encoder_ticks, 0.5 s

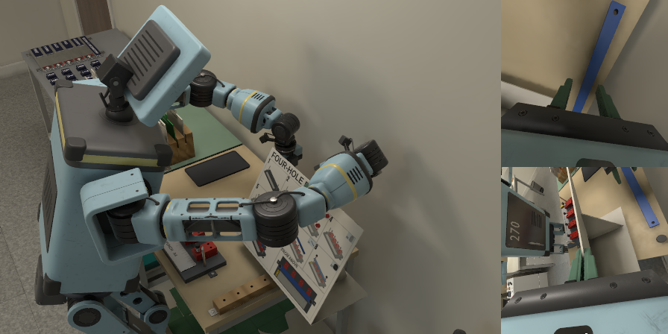R joints 115 33 -93 59 140 -104 123, 526 -191 308, -50 53 -68, 85 16 -50, 3. L joints 106 18 -101 70 91 -77 -18, 572 106 103, -2 0 -100, 94 34 -2, 45. Torso joints 457. Base. Camera 8 -1279 1280, 25 76 -60, 94 -34 -4
3358,2426,989,2722,3637,869,3443,3,3249,2249,896,2842,3084,1168,1847,45,457,0,0,2048

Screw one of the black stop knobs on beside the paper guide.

3360,2427,990,2716,3637,862,3441,0,3192,2158,876,2672,3080,1216,1715,45,457,0,0,2048
